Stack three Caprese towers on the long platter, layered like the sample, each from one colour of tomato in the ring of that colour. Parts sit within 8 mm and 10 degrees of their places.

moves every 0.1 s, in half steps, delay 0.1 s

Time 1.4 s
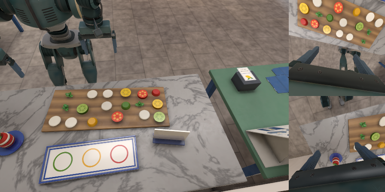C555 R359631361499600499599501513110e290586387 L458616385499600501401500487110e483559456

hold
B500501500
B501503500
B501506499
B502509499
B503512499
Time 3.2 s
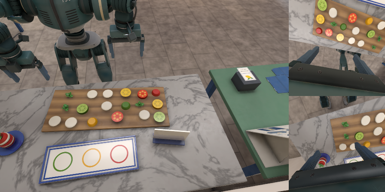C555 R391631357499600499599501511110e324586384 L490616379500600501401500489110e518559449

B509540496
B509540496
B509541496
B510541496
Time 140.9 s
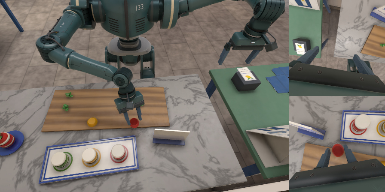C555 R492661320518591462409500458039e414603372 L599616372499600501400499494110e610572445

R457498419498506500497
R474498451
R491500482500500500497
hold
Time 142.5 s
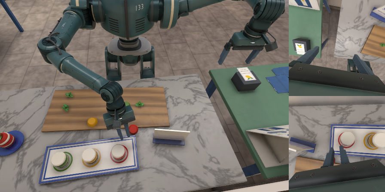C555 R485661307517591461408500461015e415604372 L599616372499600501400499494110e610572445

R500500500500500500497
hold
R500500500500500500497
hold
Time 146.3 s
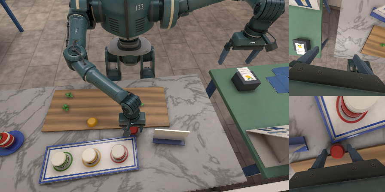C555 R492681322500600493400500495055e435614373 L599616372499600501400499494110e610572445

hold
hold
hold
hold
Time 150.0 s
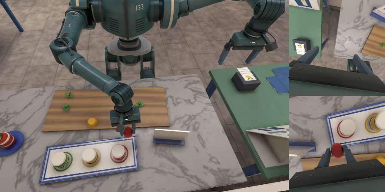C555 R486662309506596472402500480040e424604371 L599616371499600501400499494110e610572445

R479494455480486495500
R485498470486490498500
R491498480490494498500
hold
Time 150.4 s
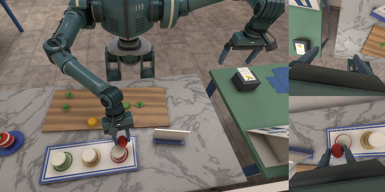C555 R482661301512591461404500471040e419604372 L599616371499600501400499494110e610572445

hold
R500500500
hold
R498500498
R496502494
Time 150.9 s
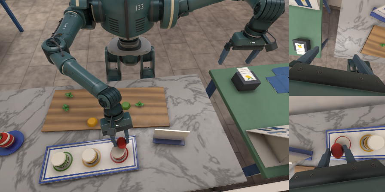C555 R482661300512591460404500471040e419604372 L599616372499600501400499494110e610572445

R492504488
R487510480
R485514476
R487520480
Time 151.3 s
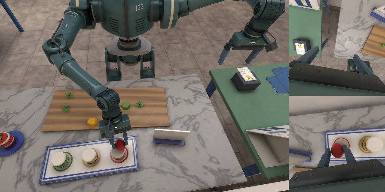C555 R480662297512591460404500471040e420606372 L599616372499600501400499494110e610572445

R490522486
R494520492
R498516496
R500512500
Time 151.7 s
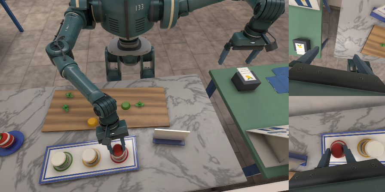C555 R478666294513591460404500471040e421608372 L599616371499600501400499494110e610572445

R498508500
hold
R500502500500498500524
hold
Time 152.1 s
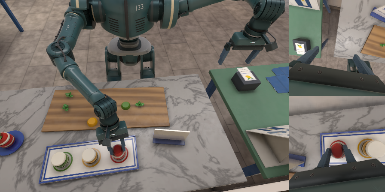C555 R478668294513591460405500470042e421609372 L599616372499600501400499494110e610572445

R500502500
hold
hold
hold
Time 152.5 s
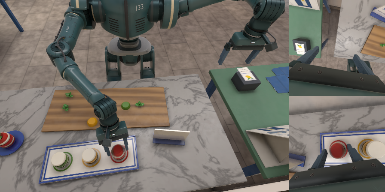C555 R478668294513591460405500470064e421609372 L599616372499600501400499494110e610572445

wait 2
R500484500
R500468506
R503456536500492500500
R506460570500484500500
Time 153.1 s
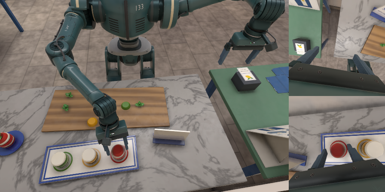C555 R478664295513591460405500469064e418606372 L600616371499600501400499494110e610572445

R507476598500476500500
R510498614500472500500
R510514618502472500500
R510524620502472500500e445500516
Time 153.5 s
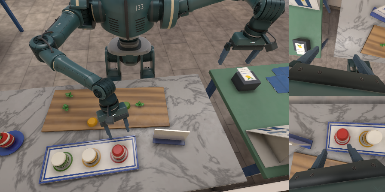C555 R480660316520590462411500454064e403603375 L599616372499600501400499494110e610572445

R510532618502472500500e456502515
R510536616502472500500
R508540612502474500500
R507544604502476500500
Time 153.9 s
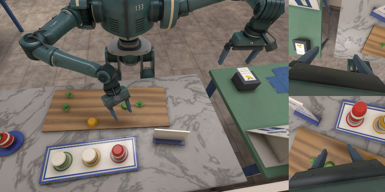C555 R482666340526590466422499437064e395605377 L599616372499600501400499494110e610572445

R507542588502480500500
R506538568502484500500
R503532540500490500500
R501524518
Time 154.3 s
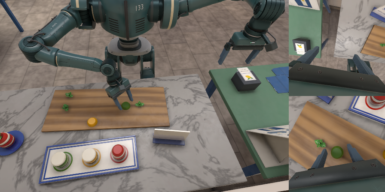C555 R483674356531591471431500427064e393610379 L599616372499600501400499494110e610572445

R500512506
hold
R500502500
hold
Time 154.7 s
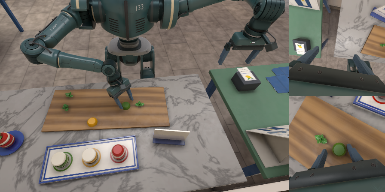C555 R483677358531590471432500427064e393611379 L599616372499600501400499494110e610572445

hold
hold
R500500498
R498502494502500500500
R498506494
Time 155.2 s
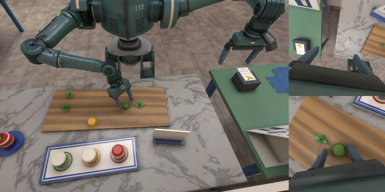C555 R483677357531591471432500427064e393611379 L599616372499600501400499494110e610572445

R498510494
R498512496
R498512498
hold
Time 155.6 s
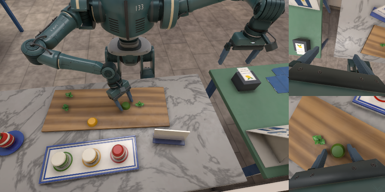C555 R482679356531591472432500427064e393612379 L599616372499600501400499494110e610572445

hold
hold
R500500500500500500479
hold
hold
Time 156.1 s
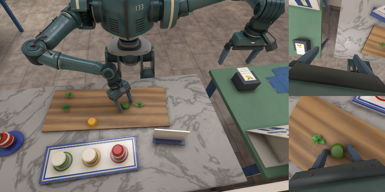C555 R482680356531591472432500427049e393612379 L599616372499600501400499494110e610572445

hold
hold
hold
hold
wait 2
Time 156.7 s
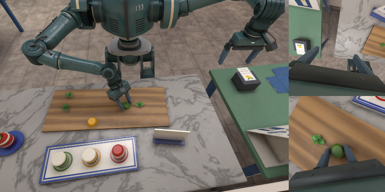C555 R482680356531591472432500427044e393612379 L599616372499600501400499494110e610572445

hold
R500494500e502488498
R500490500
R500484500
R500484500
R500484498
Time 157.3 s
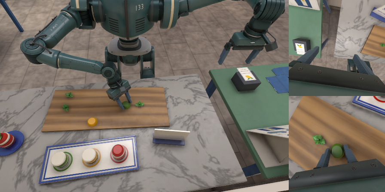C555 R482677356531591472432500427044e393610379 L600616372499600501400499494110e610572445

R500488498
R500492500
hold
R500500500
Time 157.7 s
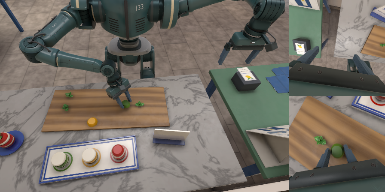C555 R482675356531591472432500427044e393609379 L599616372499600501400499494110e610572445

hold
R500500500
R500492500
R500484500
R496468496
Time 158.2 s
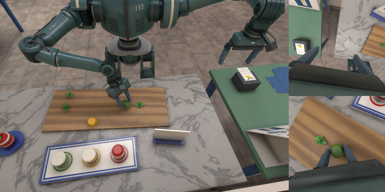C555 R482674356531591471432500427044e392608379 L599616372499600501400499494110e610572445

R490456490500504500500
R477452473500510500500
R465458461500516500500
R456466449500520500500
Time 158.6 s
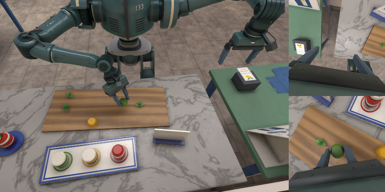C555 R478665351529591469427500431044e389604380 L600616372499600501400499494110e610572445

R452474446500520500500
R450482442500520500500
R450484442500522500500e482488511
R450486442500522500500e486484510
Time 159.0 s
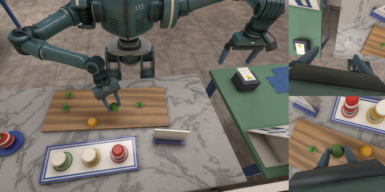C555 R468660340524591466418501443044e384601383 L599616372499600501400499494110e610572445

R448488444500522500500e486490510
R448490442498522500500
R448492442500522500500
R448494442500522500500
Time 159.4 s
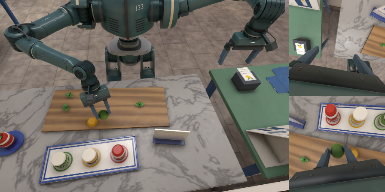C555 R456658326518591462409501459044e381600385 L599616372499600501400499494110e610572445

R448496444500522502500
R448498444498522502500
R448500442498522500500
R448502442500522500500
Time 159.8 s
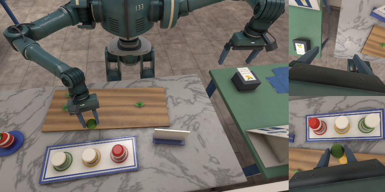C555 R446658316512591459404500472044e381601385 L599616372499600501400499494110e610572445

R448504444500522500500
R450504444500522500500
R448506444498522500500
R448508444498522502500
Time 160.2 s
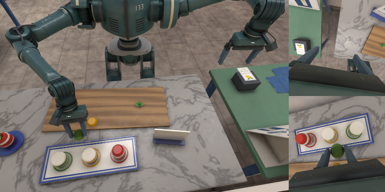C555 R435658304506591458401501487044e383602384 L599616372499600501400499494110e610572445

R450510446500520502500
R454508450500518500500
R459508457498516500500
R471506469498512500500
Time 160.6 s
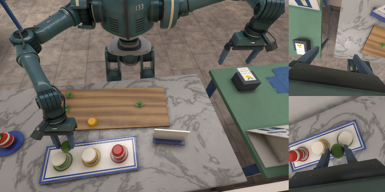C555 R425661293500591458400500502044e387604381 L599616371499600501400499494110e610572445

R485504481500508500500
R494500492
hold
hold
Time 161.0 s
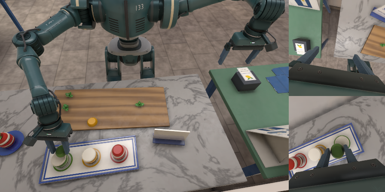C555 R424661291499591458400500504044e389604380 L599616372499600501400499494110e610572445

R496500496
R490502492
R486506486
R483510479498502502500
R483514479
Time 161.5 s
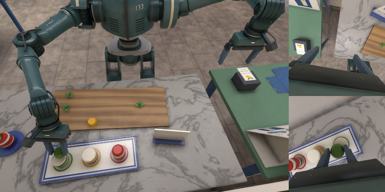C555 R421662289498591458400500505044e390605380 L599616372499600501400499494110e610572445

R483518483
R488518490
R494518494
R498516498
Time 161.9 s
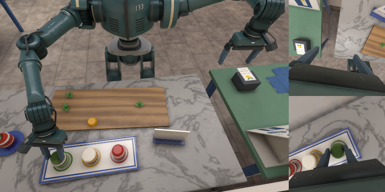C555 R418666286498590457400500505044e392607379 L599616371499600501400499494110e610572445

R500514500
R500508500
R500504500
R498502500
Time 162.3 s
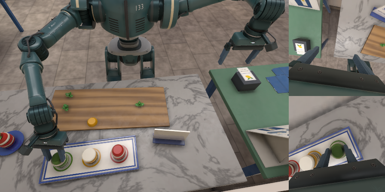C555 R419668286498590457400500505044e392608379 L599616372499600501400499494110e610572445

R498502500500500500520
hold
hold
hold
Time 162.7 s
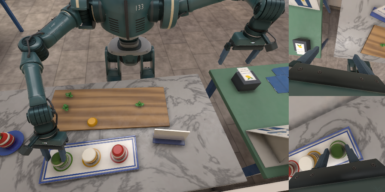C555 R418668286498590457400500505060e392608379 L599616371499600501400499494110e610572445

hold
hold
R500488500
R504474502
R511458520500498500500
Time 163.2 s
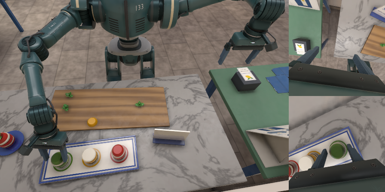C555 R418666286498590457400500505064e392607379 L599616371499600501400499494110e610572445

R523454543500494500500e463466517 Le500500500
R534468567500492500500
R545492585502490500500
R549512592502490500500
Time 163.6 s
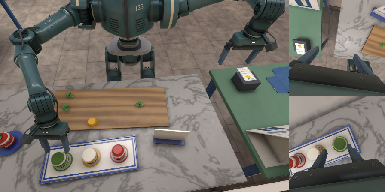C555 R424659296499590457400499501064e383602384 L599616372499600501400499494110e610572445

R549522590502490498500
R547534590502490498500
R545544585502490500500
R541546579502492500500
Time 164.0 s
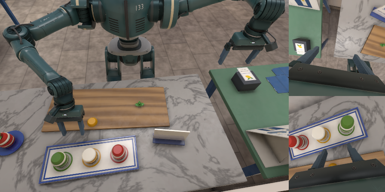C555 R435665317503590457400500493064e377603388 L599616372499600501400499494110e610572445

R538546571502492500500e490512508
R530542559502494500500e496512504
R523536543502494500500e498512502
R513528524e500508500
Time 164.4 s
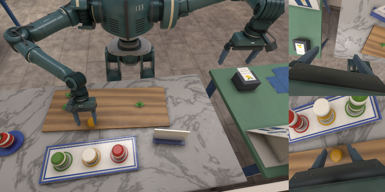C555 R441674329505591458401500488064e376606389 L599616371499600501400499494110e610572445

R506522510
R502510500
R500504500
hold
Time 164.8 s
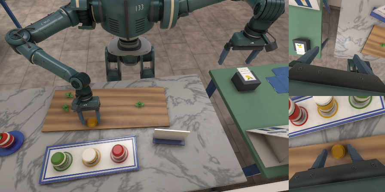C555 R442677331505591459401500487064e376607389 L599616372499600501400499494110e610572445

hold
R500506502498500500500
R500512506
R498514506
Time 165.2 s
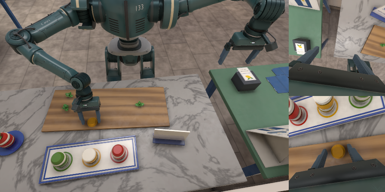C555 R442678331505590458401500487064e376608389 L599616372499600501400499494110e610572445

R500512504
hold
hold
hold
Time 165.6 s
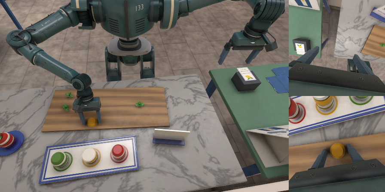C555 R442680332505591458401500487064e376609389 L599616372499600501400499494110e610572445

R500500500500500500480
hold
hold
hold
hold
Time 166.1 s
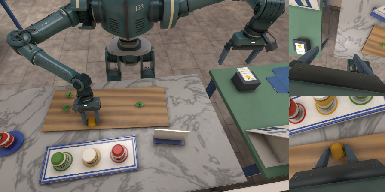C555 R442680332505591458401500487046e376609389 L599616372499600501400499494110e610572445

hold
hold
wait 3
R500492500
R500484498
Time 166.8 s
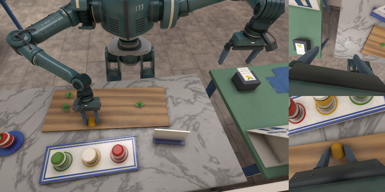C555 R442679332505591458401500487044e376608389 L599616371499600501400499494110e610572445

R500470494
R500460490
R505456472
R507458454500500498500
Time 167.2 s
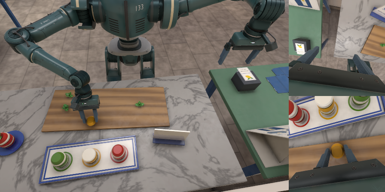C555 R442672329505590458401500487044e376606389 L599616372499600501400499494110e610572445

R510466440
R510470434
R510478434
R510480434e541492471
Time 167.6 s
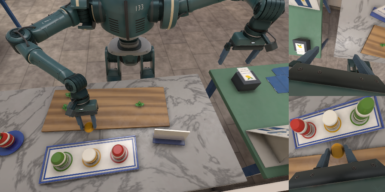C555 R444666316506591458401501487044e382604384 L599616372499600501400499494110e610572445

R510482432e543492473
R510482434e545496475
R510486442e539500479
R508488450e535500483
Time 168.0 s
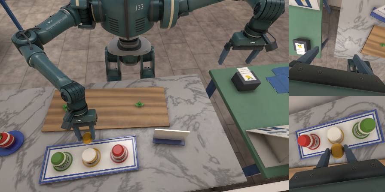C555 R446662303506591458401500487044e391603379 L600616371499600501400499494110e610572445

R505490464e526500489
R503492478e516500493
Re508500496
hold
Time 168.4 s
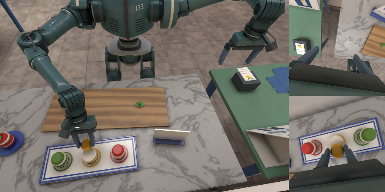C555 R447661297506591458401500487044e395603377 L599616372499600501400499494110e610572445

R500500500
hold
R500500498
R502502494
R502504490
R503508480
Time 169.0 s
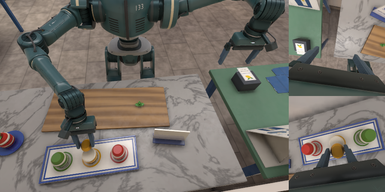C555 R447661297506591458401500487044e396603377 L599616372499600501400499494110e610572445

R505512474
R505516474
R505516478
R502518486
